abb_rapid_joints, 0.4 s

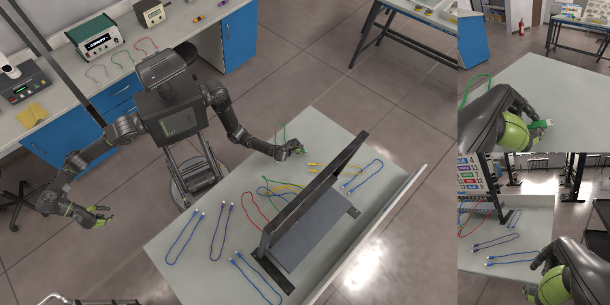R joints -20 63 52 102 112 -91 6, 329 -425 287, -12 63 -77, 98 18 -1, 14, tips 15 26 124, 15 67 125, 6 44 74, -10 40 66, -22 39 60. L joints 11 9 26 94 -49 -96 127, 351 575 39, 32 57 -76, 87 -48 0, 2, tips 16 -35 124, 16 -58 126, 7 -45 63, -10 -43 56, -22 -42 51. Torso joints 450. Base. Camera 859 -54 1322, -47 17 -87, 44 90 -6
T_ROB_R: MoveAbsJ [-20.3,63.1,52.1,102.0,111.6,-90.7,5.7], vmax, fine, tool0;
T_ROB_R: g_MoveTo 14.0;
T_ROB_R: Set_thumb [14.8,26.4,124.0];
T_ROB_R: Set_index [15.3,67.1,124.9];
T_ROB_R: Set_middle [6.2,43.9,74.1];
T_ROB_R: Set_ring [-10.0,40.2,65.9];
T_ROB_R: Set_little [-21.5,38.8,59.9];
T_ROB_L: MoveAbsJ [11.2,9.2,25.6,93.9,-49.4,-96.3,127.3], vmax, fine, tool0;
T_ROB_L: g_MoveTo 1.9;
T_ROB_L: Set_thumb [16.0,-34.6,123.6];
T_ROB_L: Set_index [16.2,-57.9,125.6];
T_ROB_L: Set_middle [6.7,-45.0,62.9];
T_ROB_L: Set_ring [-9.9,-42.8,55.9];
T_ROB_L: Set_little [-21.9,-42.0,51.2];
Set_torso [449.7];
Set_base [0.0,0.0,0.0];

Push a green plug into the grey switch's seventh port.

T_ROB_R: g_MoveTo 14.3;
T_ROB_R: Set_thumb [14.9,26.8,124.0];
T_ROB_R: Set_index [14.7,67.2,124.8];
T_ROB_R: Set_middle [6.2,43.7,73.5];
T_ROB_R: Set_ring [-10.1,40.2,65.7];
T_ROB_R: Set_little [-21.3,38.8,60.0];
T_ROB_L: MoveAbsJ [10.5,8.4,26.0,90.1,-49.3,-93.0,130.7], vmax, fine, tool0;
T_ROB_L: g_MoveTo 0.0;
T_ROB_L: Set_thumb [18.3,-50.3,117.8];
T_ROB_L: Set_index [18.9,-40.6,119.0];
T_ROB_L: Set_middle [6.7,-45.2,63.4];
T_ROB_L: Set_ring [-10.0,-42.6,56.0];
T_ROB_L: Set_little [-21.5,-41.7,51.4];
Set_base [0.2,0.0,0.0];
